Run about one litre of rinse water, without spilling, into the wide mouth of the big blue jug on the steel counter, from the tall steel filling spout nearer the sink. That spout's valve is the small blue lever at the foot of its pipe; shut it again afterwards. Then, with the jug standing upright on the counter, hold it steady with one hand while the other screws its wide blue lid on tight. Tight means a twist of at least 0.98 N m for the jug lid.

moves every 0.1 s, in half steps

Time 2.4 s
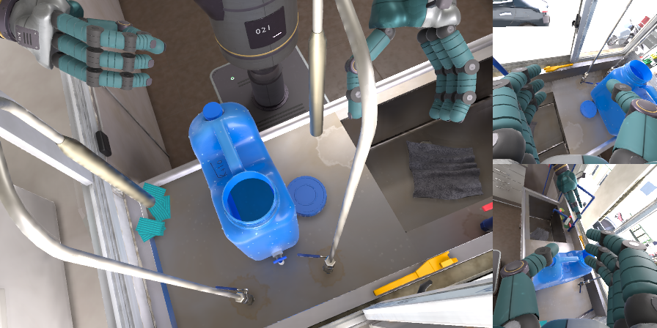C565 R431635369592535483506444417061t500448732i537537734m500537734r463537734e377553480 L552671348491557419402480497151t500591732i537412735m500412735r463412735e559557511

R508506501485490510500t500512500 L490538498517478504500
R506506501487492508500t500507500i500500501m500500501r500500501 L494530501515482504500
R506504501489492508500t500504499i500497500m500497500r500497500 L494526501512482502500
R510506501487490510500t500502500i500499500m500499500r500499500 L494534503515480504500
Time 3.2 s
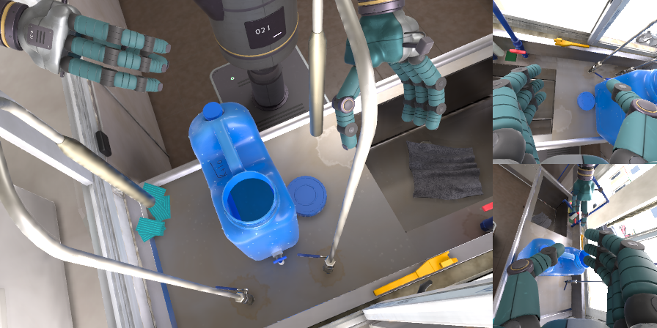C565 R433640367589544490527430434045t500461731i537534734m500534734r463534734e376554476 L548689348507575434410476463151t500591732i537412735m500412735r463412735e536555494

R509514493480486513500t500501500i500502500m500502500r500502500 L473546512521470505500
R507514491480486513500i500501500m500501500r500501500 L472546514521472505500e454518448
R504512489480484515500 L468546517523472505500e474522447
R504512489480484515500 L468546519523472507500e480526448
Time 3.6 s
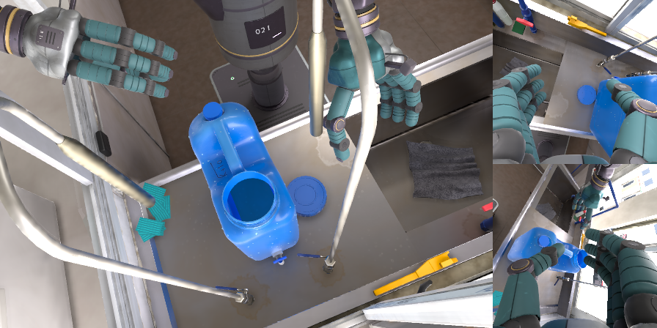C565 R434644365586551493541424449046t500461732i537536734m500536734r463536734e376555473 L542699351516585449422480441152t500592732i537412735m500412735r463412735e527558485

R504512485478486513500 L464542519521472507500e480528448
R502514486478486513500 L461542522521472507500e492530449
R502512484480486513500 L459540522521472507500e504534447
R501512482480486513500 L459540520520474509500e506538445
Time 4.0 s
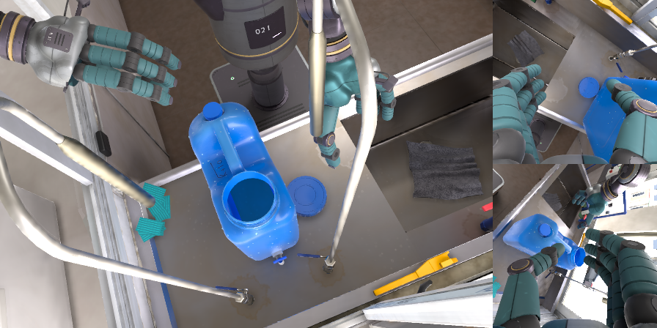C565 R434648360581559494554422469046t500461731i537536734m500536734r463536734e376556470 L533710357521593470440488421152t500592732i537412735m500412735r463412735e524563475

R503516479480486513500 L456544519520474509500e510542442
R505518479477486511500 L453548513518472511500e517550437
R507522477477486511500 L454556505516470512500e524560432
R511530478479484511500 L457566496514470514500e528572427
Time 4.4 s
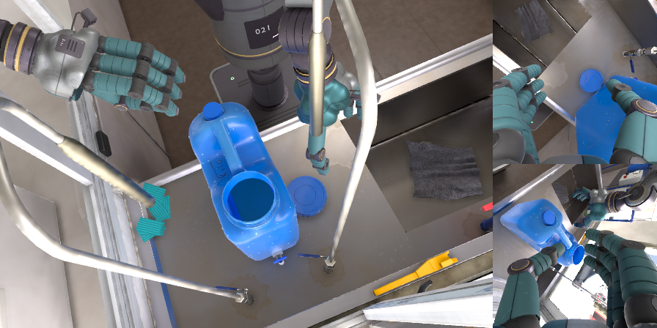C565 R434653355576564494563424488046t500461731i537536734m500536734r463536734e375558466 L523722359520597488460496408152t500592732i537412735m500412735r463412735e526573463

R519534475479484509500 L457574486512470514500e529580425
R527544476479484507500 L462582475509470517500e541590425
R531552475477484506500 L465584467504472516500e538594430
R533558479478486503500 L470588462500472516500e535596436
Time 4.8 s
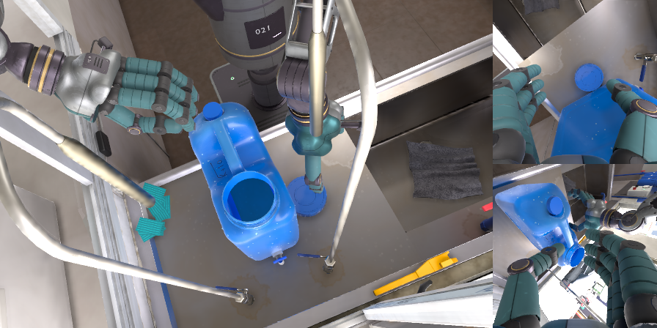C565 R440664349574567494567426509046t500461731i537536734m500536734r463536734e375561459 L514739353512599499482501402152t500592732i537412735m500412735r463412735e532590447

R532554483482488503500 L469588458498472516500e528596441
R528546486484488502500 L474580459498476514500e525592450
R527540488486490502500 L477568465496480513500e526584460
R521532493488492502500 L483554470496484511500
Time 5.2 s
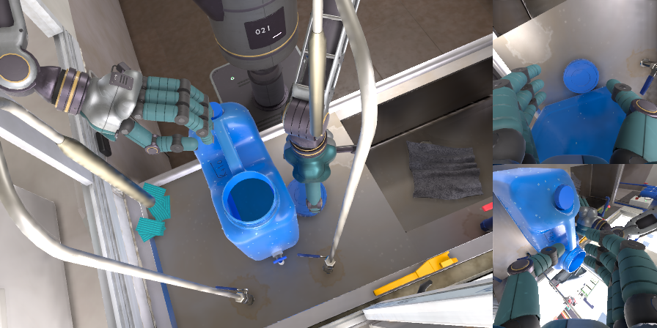C565 R446675345574567494566429523046t500461731i537536734m500536734r463536734e374565451 L508756345503600502501502400152t500592732i537412735m500412735r463412735e536610436

R518524495490494501500 L489538477495488509500
R512514498492498501500 L492522487495492507500
R506504501496500501500 L497506494
hold
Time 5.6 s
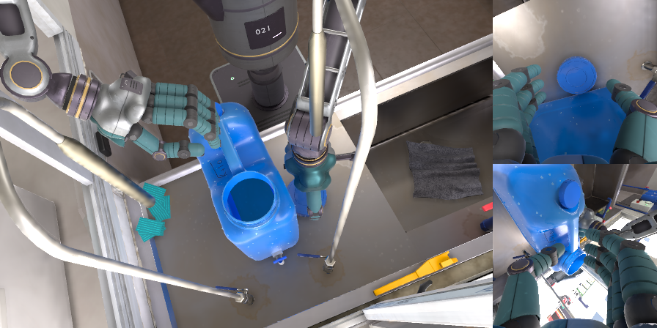C565 R448678344574567493566430527046t500461731i537536734m500536734r463536734e374567449 L506761342500600501506501400152t500592732i537412735m500412735r463412735e537616433

L502494502
hold
hold
hold
R503494506 L503494504
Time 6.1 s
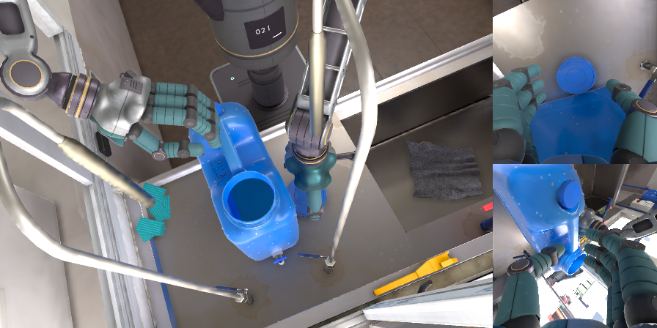C565 R448678344574567493566430527046t500461731i537536734m500536734r463536734e374567449 L507761342500600500505500400152t500592732i537412735m500412735r463412735e538616434

hold
hold
hold
R500496502 L500496502
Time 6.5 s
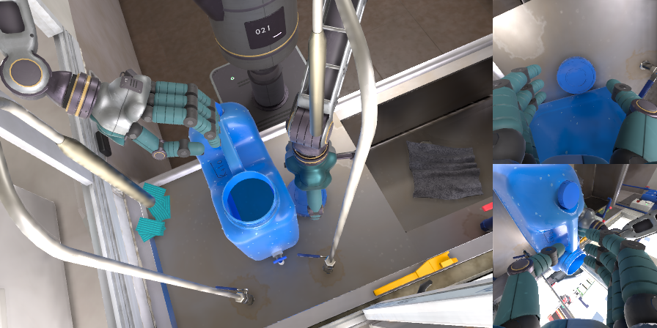C565 R448678344574567493566430527046t500461731i537536734m500536734r463536734e374566449 L507761342500600500505500400152t500592732i537412735m500412735r463412735e538615434

R502496502 L500498502500498500500
R510504497 L496508501500494500500e501524490
R521516491 L493524497500488500500e502538486
R530526485 L491542495500482500500e495546481
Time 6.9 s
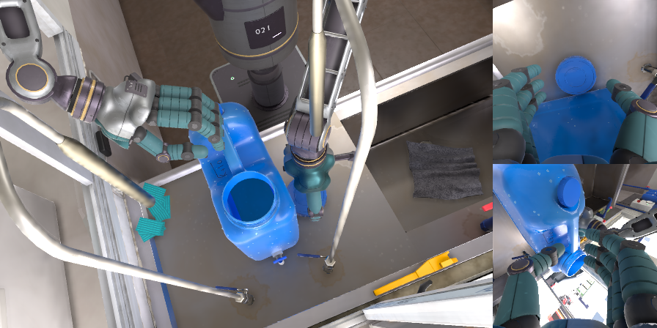C565 R450681342574567493566430527046t500461731i537536734m500536734r463536734e374568447 L505764342500600501512501401152t500592732i537412735m500412735r463412735e538618433

R536530483 L491550493498480500500e489546479
R537528488 L491548497498488500500
R534526497 L496542501
R529520502 L501532504
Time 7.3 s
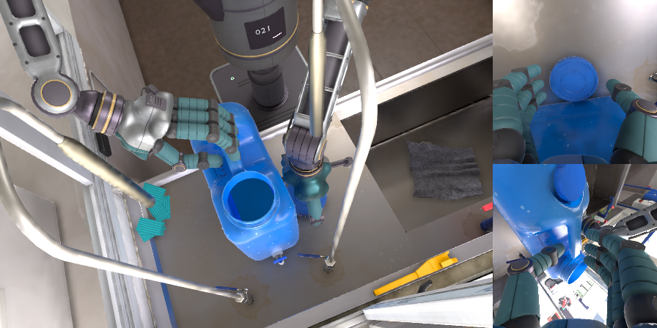C565 R458687339574567493566430527046t500461731i537536734m500536734r463536734e375571441 L504775340500600501519501402152t500592732i537412735m500412735r463412735e536626429

R523516503 L503526504498500500500
R517510504 L503518504
R512506502 L500512502
L500504502
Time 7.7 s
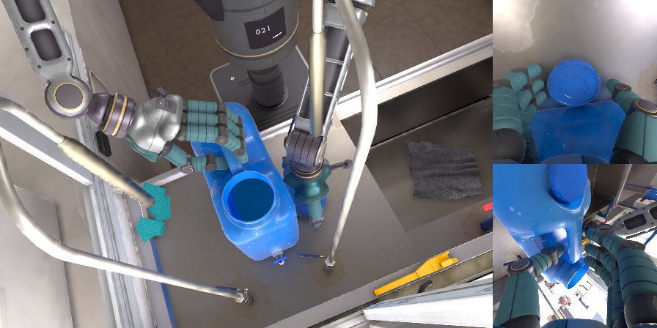C565 R461690339574567493566430527046t500461731i537536734m500536734r463536734e375572439 L504780341500600500519500402152t500592732i537412735m500412735r463412735e536629429

R503498504
hold
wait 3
Rt500504500i500495500m500495500r500495500 Lt500494500i500504500m500504500r500504500
hold
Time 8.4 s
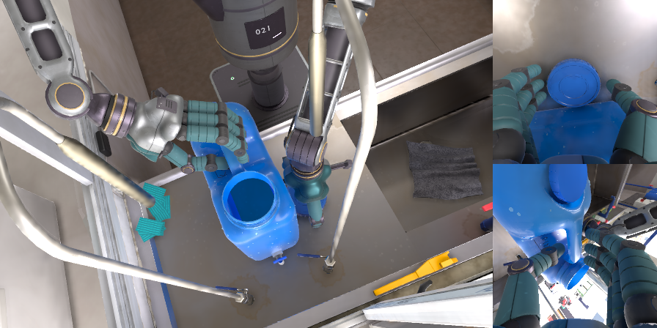C565 R461690339574567493566430527044t500462731i537535734m500535734r463535734e375572439 L504780341500600500519500402150t500591732i537412735m500412735r463412735e536629429

Rt500504500i500495500m500495500r500495500 Li500505500m500505500r500505500
Rt500504500i500495500m500495500r500495500 Li500505500m500505500r500505500
Rt500504500i500495500m500495500r500495500 Li500505500m500505500r500505500
Rt500504500i500495500m500495500r500495500 Lt500498500i500505500m500505500r500505500
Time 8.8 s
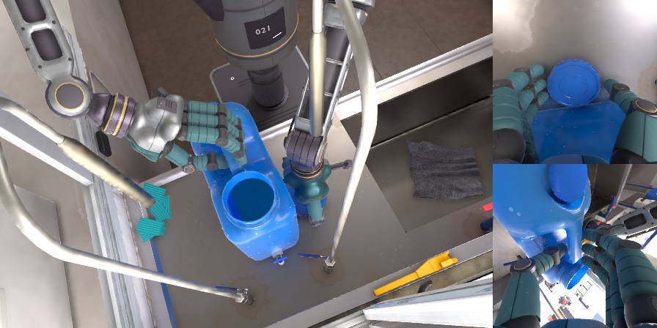C565 R461690339574567493566430527032t500467731i537528734m500528734r463528734e375572439 L504780341500600500519500402139t500586732i537419735m500419735r463419735e536629429

Rt500504500i500495500m500495500r500495500 Lt500497500i500505500m500505500r500505500
Rt500504500i500495500m500495500r500495500 Lt500496500i500505500m500505500r500505500
Rt500504500i500495500m500495500r500495500 Lt500496500i500505500m500505500r500505500
Rt500504500i500495500m500495500r500495500 Lt500495500i500505500m500505500r500505500
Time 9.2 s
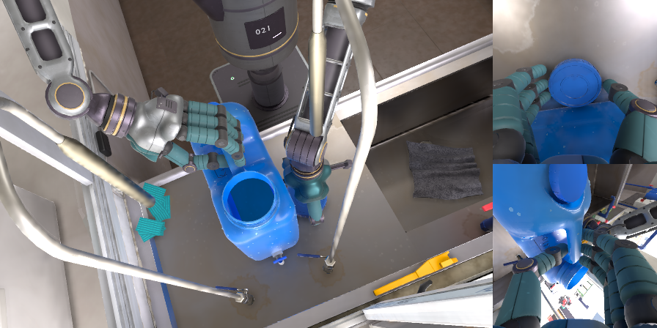C565 R461690339574567493566430527023t500471731i537523734m500523734r463523734e375572439 L504780341500600500519500402132t500584732i537424735m500423735r463424735e536629429

Rt500504500i500495500m500495500r500495500 Lt500495500i500505500m500505500r500505500
Rt500499501i500495500m500501500r500499500 Lt500495500i500505500m500505500r500505500
Ri500495500m500501500 Lt500501500i500505500m500499500r500505500
Ri500495500r500501499 Li500505500m500499500r500505500
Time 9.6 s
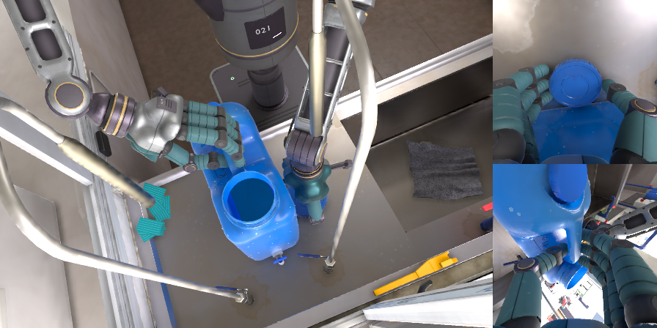C565 R461690339574567493566430527021t500472732i537516735m500522735r463520735e375572439 L504780341500600500519500402126t500581731i537430735m500426735r463430735e536629429

Rt500499500i500495500 Li500505500r500505500
Ri500495500 Li500505500r500501500
Rt500504499i500499500m500497499r500498500 Li500505500r500499500
Rt500512496i500497498m500493498r500494499 Li500505500r500499500
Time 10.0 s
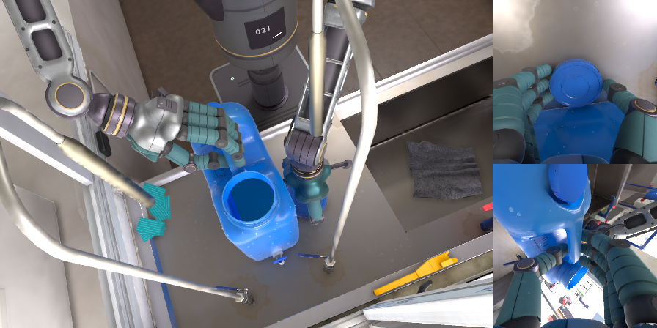C565 R461690339574567493566430527022t500472732i537511735m500522735r463521734e375572439 L504780341500600500519500402128t500582731i537435735m500425735r463432735e536629429

Rt500519493i500493496m500490496r500491497 Li500505500
Rt500519492i500492496m500489496r500490496 Li500505500
Rt500519492i500492497m500489496r500489496 Lt500493501i500501500m500502500r500502500
Rm500489496 Lt500484500i500505499m500506500r500506500
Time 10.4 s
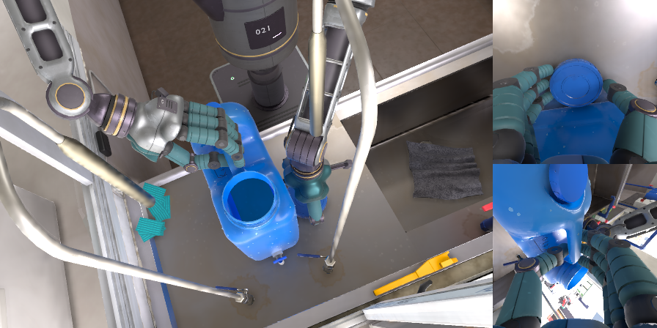C565 R461690339574567493566430527016t500475731i537510733m500520734r463519734e375573439 L504780341500600500519500402128t500582732i537439735m500425735r463432735e536629429

Rt500518493 Lt500476500i500509499m500510500r500510500
Ri500493497 Lt500476499i500512499m500512500r500512499
R501492504 L503490504t500477499i500513499r500513499
R501486504 L507480507m500513500
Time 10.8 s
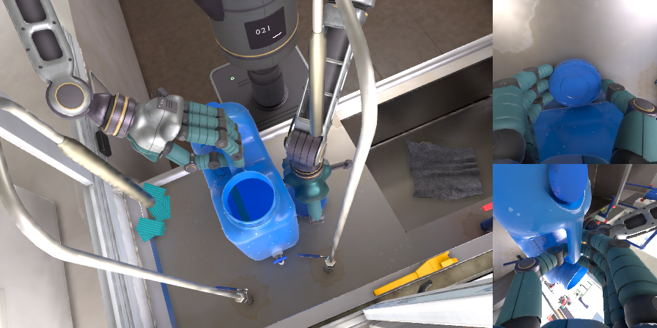C565 R461690339574567492566430527016t500475731i537509733m500520734r463519734e375572439 L504779341500600500519500402123t500578732i537439735m500426735r463432735e536629429

R501478504 L516464510
R501470504 L524452513500502500500
R503466504 L534442521500510500500
R501462504 L545434532502518500500
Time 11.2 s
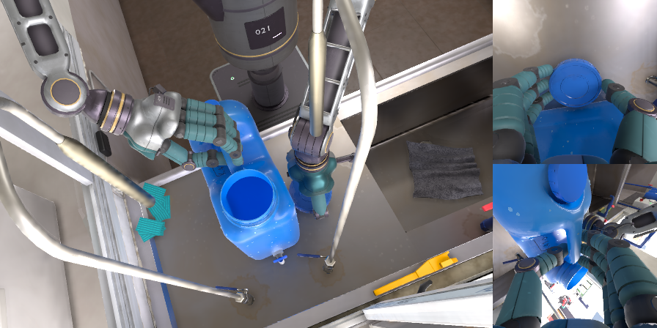C565 R461687339574567492566430527016t500475731i537509733m500519734r463519734e376571441 L509771343500600499516499401123t500578732i537439735m500426735r463432735e541621432

R501462504 L554430538502524500500e543452534
R501466504 L557428542502528500500e546452538
R501470504 L557426542502528502500e550458539
R501474504 L557428542504528501500
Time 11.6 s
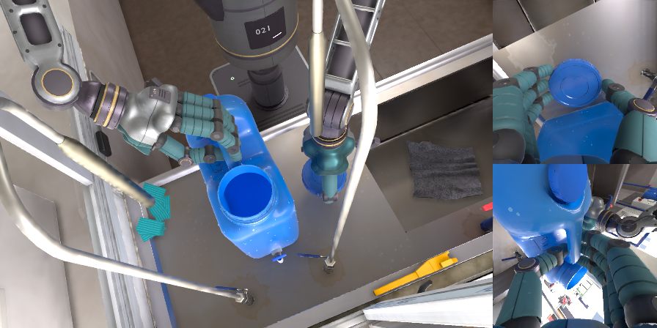C565 R461681339574567492566430527016t500475731i537509733m500519734r463519734e376569443 L518758350501600498499498400123t500578732i537439735m500426735r463432735e551608442

R501478504 L555432540504526499500
R501482504 L546442536504522499500
R500486502 L537454529504516499500
R500490502i500494497 L527466520504512501500
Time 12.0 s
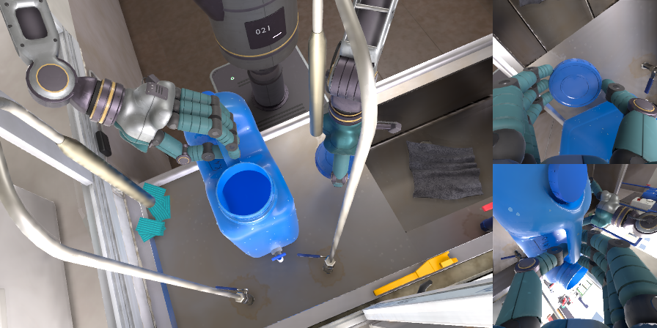C565 R461678339574567492566430527016t500475731i537509733m500519734r463519734e377568444 L529744358500600498480498402123t500578732i537439735m500426735r463433735e560599451

L516480514504508501500
L507490507
L503494504
hold
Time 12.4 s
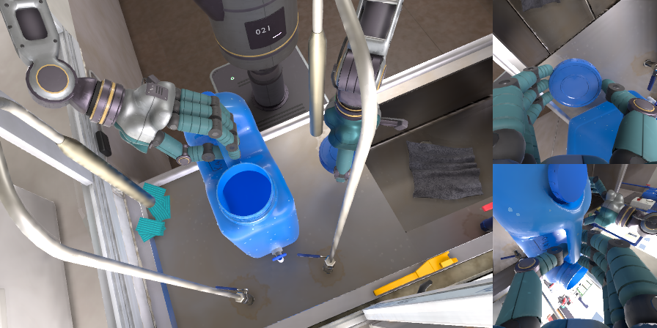C565 R461678339574567493566430527016t500475731i537509733m500519734r463519734e377568444 L532742359500600500476500403123t500578732i537439735m500426735r463433735e562599453

hold
Ri500495498
hold
R501492506 L501496504
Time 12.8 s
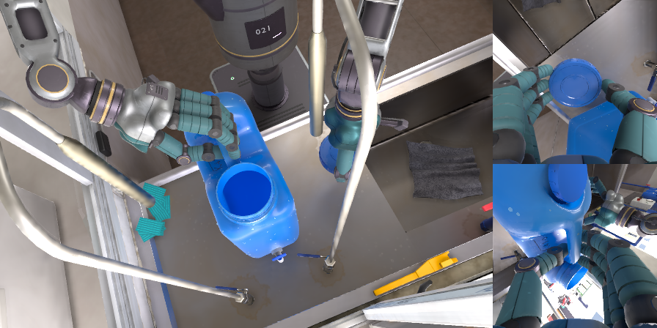C565 R461678339574567492566430527016t500475731i537509733m500519734r463519734e377568444 L532742359500600500476500403123t500578732i537439735m500426735r463433735e561599453

hold
hold
L501496504
hold
L503494504
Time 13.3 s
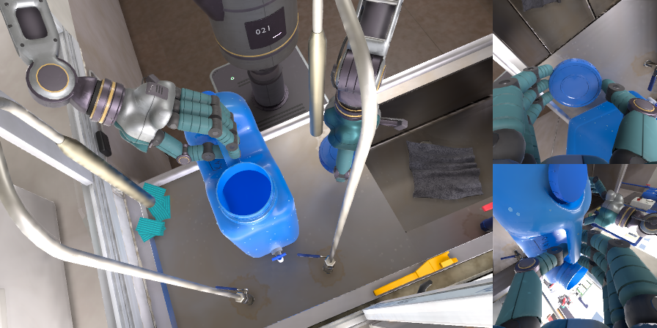C565 R461678339574567492566430527016t500475731i537509733m500519734r463519734e377568444 L532742360500600500476500403123t500578732i537439735m500426735r463433735e561599453

R509492509 L513478508
R522492515 L528460514500502500500
R538492523 L546438521500506500500
R546492525 L559424528500506500500
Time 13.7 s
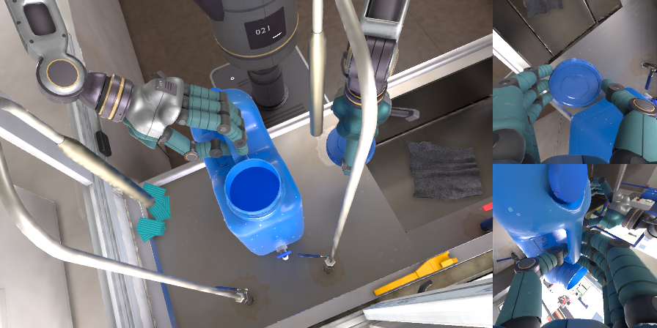C565 R466678342574567493566430527016t500475731i537509733m500519734r463519734e378567445 L538733362500600500473500404123t500578732i537439735m500426735r463433735e564595458

R549492527 L563416527500506500500
R546490525500502502500 L561416527502506502500
R546492523 L552414525502506502500
R546492523 L543412520502506500500
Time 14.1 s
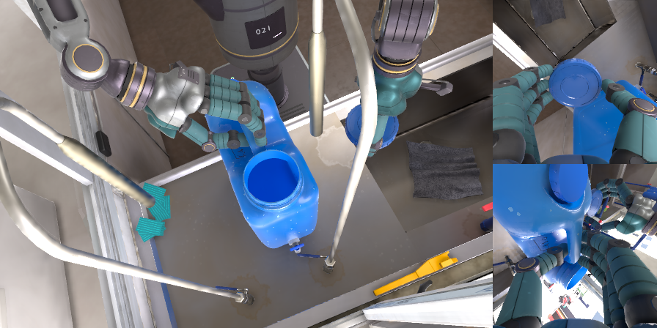C565 R475678346574567491567430527016t500475731i537509733m500519734r463519734e380565447 L549718367500600499470499405123t500578732i537439735m500426735r463433735e570587469

R547492527 L530408514e495476523
R546492525 L515406508502502500500e488480514
R546492525 L498400500502504500500e485484506
R546492523 L485398496e479488497
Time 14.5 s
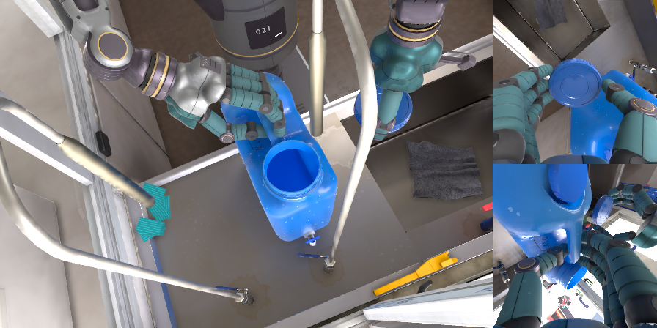C565 R487678351574567492567430527016t500475731i537509733m500519734r463519734e382564447 L552696368500600499466499406123t500578732i537439735m500426735r463433735e569580476

R544494524502502500500 L481396493e476488491
R542496524 L479398493502502500500e476490489
R537500521 L476396491
R529508518 L477400493502502500500
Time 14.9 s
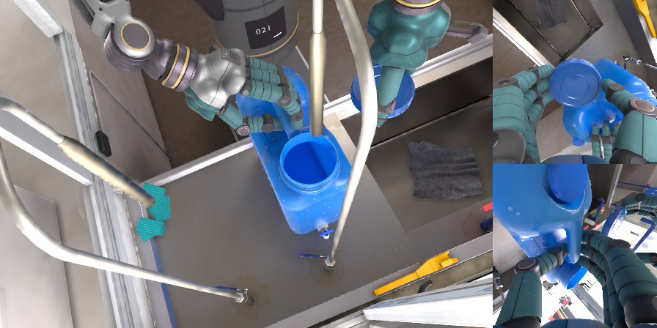C565 R495679355573567491567430525016t500475731i537509733m500519734r463519734e384563447 L548674366500600499466499406123t500578732i537439735m500427735r463433735e564576477

R520514513t500519492i500496499r500489496 L479412493
R516516512 L483428494
R514516510 L488446498
R512516510 L492462499500502500500
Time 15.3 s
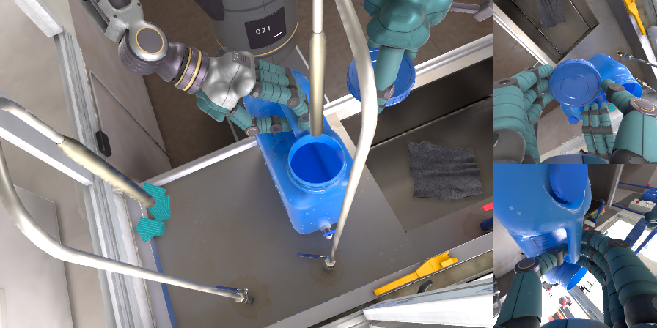C565 R499684357574567492567430526016t500475731i537510734m500519734r463518734e385565444 L545661364500600500465500406123t500578732i537439735m500426735r463433735e560574476

R509514509 L496480501
R507514509
R505514505
R501512504
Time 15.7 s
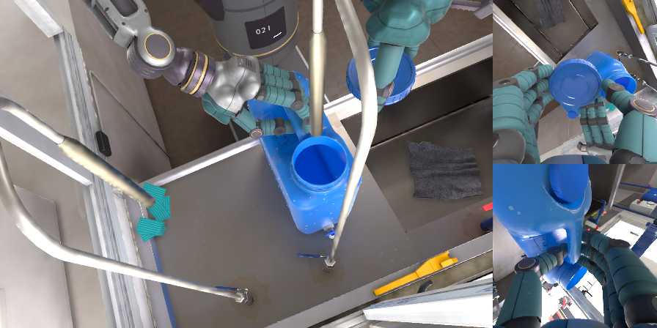C565 R500689357574567492567430526016t500475731i537510734m500519734r463518734e385566442 L545660364500600500464500407123t500578732i537439735m500426735r463433735e560574476

R499508504
R499504506
R501502506500500500500
R501500504
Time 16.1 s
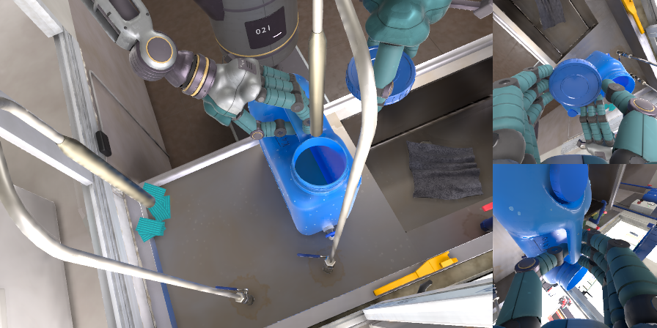C565 R500690357574567491566430526016t500475731i537510734m500520734r463519734e384567441 L545660364500600500464500407123t500578732i537439735m500426735r463433735e560574476

R499500504 L501496504
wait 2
R501502504t500509497i500497499m500494498r500494498
R501500504t500499500i500499500m500499500r500499500
Ri500501500m500501500r500501500
R501498504t500498500i500502500m500501500r500501500
R501496504500500500500t500498500i500503500m500502500r500502500
R498492502t500497500i500503500m500502500r500502500
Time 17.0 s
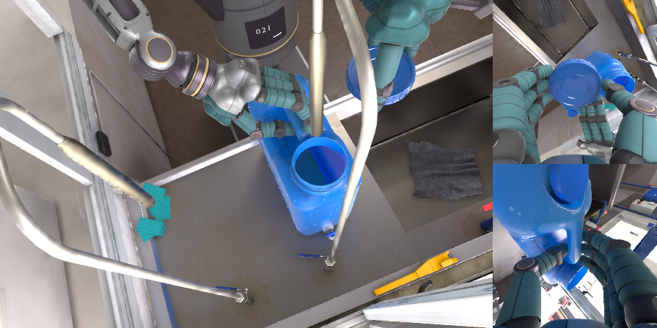C565 R500691357574567491566430526021t500473731i537512734m500522735r463521734e384567441 L545660364500600500464500407123t500578732i537439735m500426735r463433735e560574476

R484480504t500491500i500513500m500508500r500510500
R465464507t500487500i500517499m500513500r500514500
R440450507504502499500i500515499
R427448499510506499500t500495500i500515500
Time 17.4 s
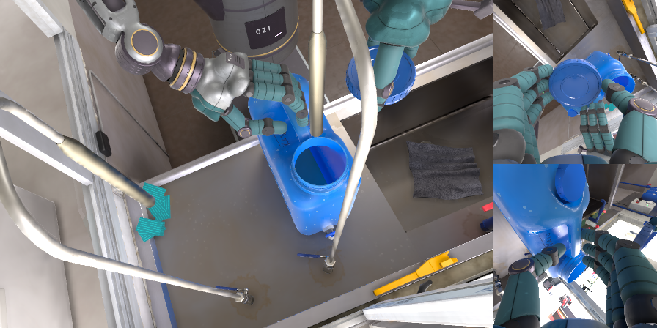C565 R493685358574567491567430525043t500462732i537528734m500533735r463534734e382564447 L545660364500600500464500407123t500578732i537439735m500426735r463433735e560574476

R437476483518512497500t500500501i500509501
R459512470526518496500t500501500i500504501
R476538461532520495500t500501500
R480542459532522495500
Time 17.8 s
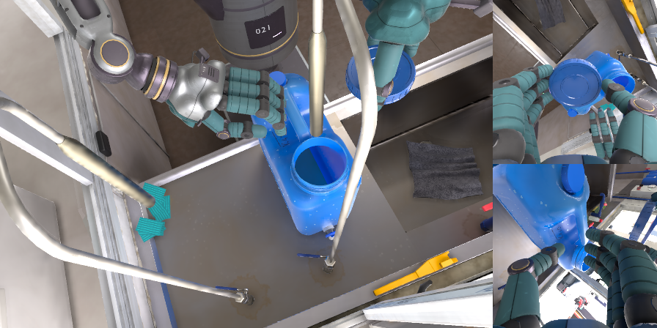C565 R483685352575566493567425504046t500461732i537536735m500535735r463536734e381566445 L545660364500600500464500407123t500578732i537439735m500426735r463433735e560574476

R480540461530522496500 L501496504
R481536464527522494500
R481538464527522494500
R480538463528524496500
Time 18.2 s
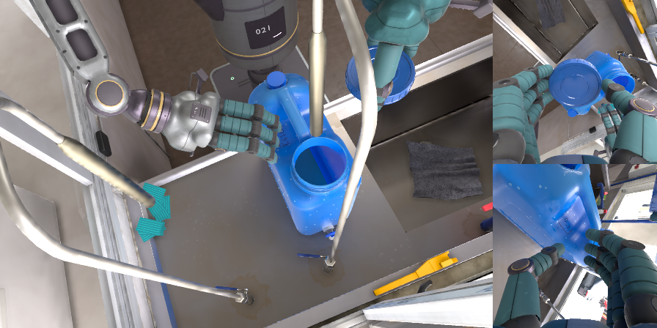C565 R479694344577564496562425477046t500461732i537536735m500535735r463536734e381574434 L544659364500600500464500407123t500578732i537439735m500426735r463433735e560574476

R482538458528524496500 L502498502
R482538460528522496500
R482538460528522496500
R482538460528524496500
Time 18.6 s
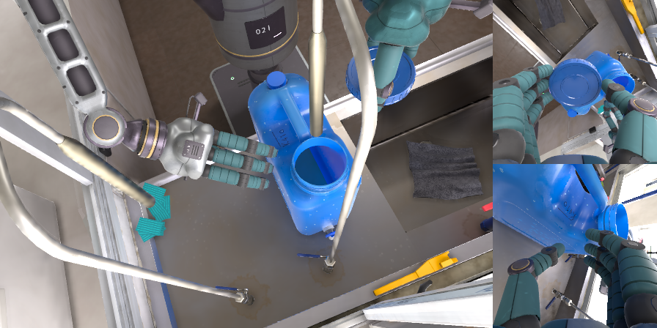C565 R475703334578563498554431451046t500461732i537536735m500535735r463536734e381583424 L545660364500600500464500407123t500578732i537439735m500426735r463433735e560574476

R482536460528524496500
R482536460528524496500
R482536460527524494500
R482538460525522494500
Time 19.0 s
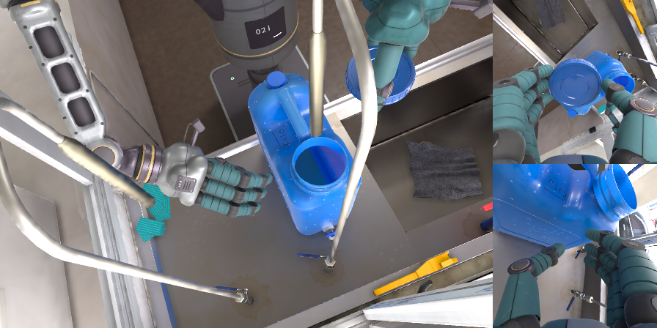C565 R471711325580560499541444429046t500461732i537536735m500535735r463536734e382592415 L545660364500600500464500407123t500578732i537439735m500426735r463433735e560574476

R482538458526522496500
R481538456528524496500
R486540458528524496500
R492546457528524496500
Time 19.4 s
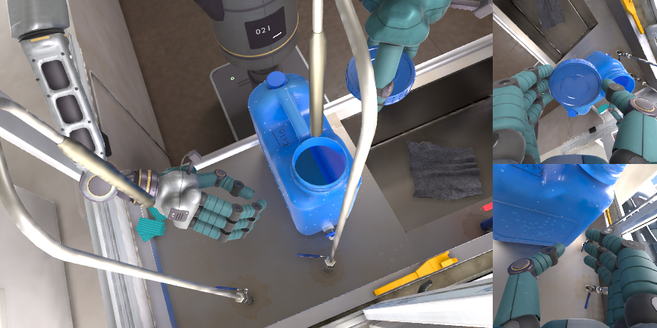C565 R467719316581558499529458414046t500461732i537536735m500535735r463536734e384604407 L545660364500600500464500407123t500578732i537439735m500426735r463433735e560574476

R503554455526524496500
R515564453526524496500
R529576453524522496500
R540582456522520499500
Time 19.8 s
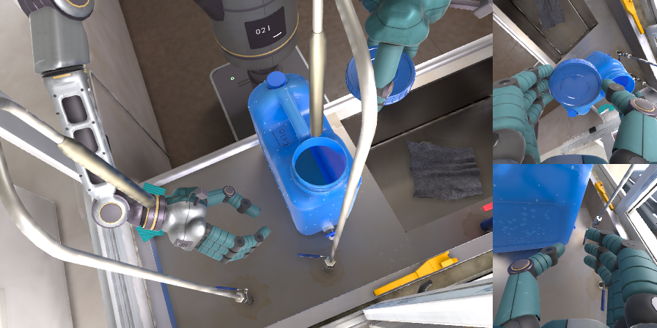C565 R469734305583556499512480403046t500461732i537536735m500535735r463536734e389620397 L545660364500600500464500407123t500578732i537439735m500426735r463433735e560574476

R550582458520520499500
R553578462516518500500
R548570471512516500500
R541558476508514501500
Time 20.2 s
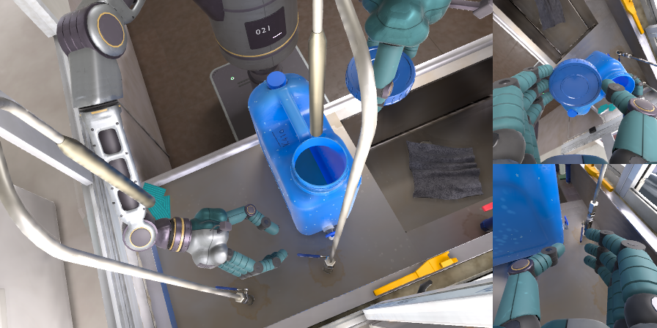C565 R479751297583556500502496400046t500461732i537536735m500535735r463536734e398639390 L545660364500600500464500407123t500578732i537439735m500426735r463433735e560574476

R530542481506512501500
R522528487504510501500
R513512492 L501496504
hold
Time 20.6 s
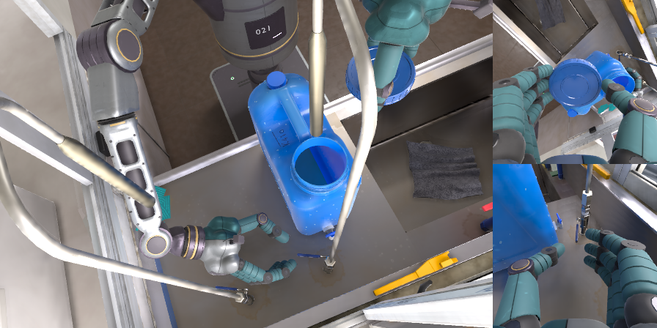C565 R484759293583556498497501400046t500461732i537536735m500535735r463536734e402648388 L545660364500600500464500407123t500578732i537439735m500426735r463433735e560574476

hold
hold
hold
hold
